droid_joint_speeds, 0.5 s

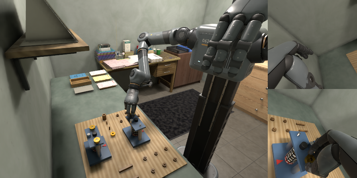R joints 19 82 -59 124 24 -25 49, 483 -228 149, 7 5 -100, 86 50 9, 21, tips 17 28 123, 25 65 125, 6 66 125, -14 43 56. L joints 153 73 -131 112 106 -57 56, 579 181 586, -1 0 -100, -100 -1 1, 96, tips 17 13 122, 29 -106 123, 6 -107 125, -18 -107 121. Torso joints 829. Base. Camera 917 281 674, -57 -66 -48, -76 65 1

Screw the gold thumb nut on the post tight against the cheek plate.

[-0.33, -0.94, 0.35, 0.01, -0.84, -1.84, 1.30, 0.93, 0.000, 0.000, 0.000, 0.000, 0.000, 0.000, 0.000, 0.000, 0.000, 0.000, 0.000, 0.000, 0.00, 0.00, 0.00, -0.01, 0.00, 0.00, 0.00, 0.00, 0.000, 0.000, 0.000, 0.000, 0.000, 0.000, 0.000, 0.000, 0.000, 0.000, 0.000, 0.000, 0.000, 0.000, 0.000, 0.000]
